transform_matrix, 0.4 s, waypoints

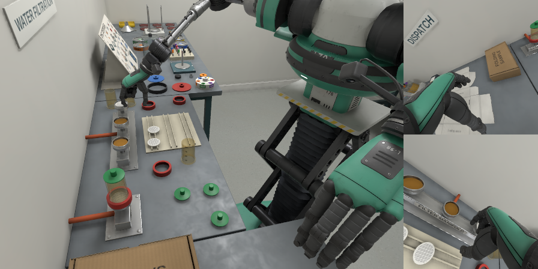R 434 -486 103, 2 -2 -100, 92 -40 2, 36, tips 15 12 125, 14 82 125, 6 43 74, -10 40 66, -21 39 60. L 439 270 287, 1 0 -100, -100 0 -1, 96, tips 15 12 123, 21 -106 124, 4 -106 125, -13 -107 122, -28 -104 102. Camera 714 330 585, -48 -64 -60, -82 57 3
right matrix: 0.400 0.917 0.017 0.434 0.917 -0.399 -0.019 -0.486 -0.011 0.024 -1.000 0.103; gripper: 0.036; thumb: 0.015 0.012 0.125; index: 0.014 0.082 0.125; middle: 0.006 0.043 0.074; ring: -0.010 0.040 0.066; little: -0.021 0.039 0.060
left matrix: 0.000 -1.000 0.008 0.439 -1.000 0.000 0.003 0.270 -0.003 -0.008 -1.000 0.287; gripper: 0.096; thumb: 0.015 0.012 0.123; index: 0.021 -0.106 0.124; middle: 0.004 -0.106 0.125; ring: -0.013 -0.107 0.122; little: -0.028 -0.104 0.102

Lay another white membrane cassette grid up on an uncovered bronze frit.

right matrix: 0.310 0.951 0.018 0.406 0.951 -0.309 -0.012 -0.413 -0.006 0.021 -1.000 0.078; thumb: 0.015 0.011 0.125
left matrix: 0.000 -1.000 0.008 0.440 -1.000 0.000 0.003 0.270 -0.003 -0.008 -1.000 0.287
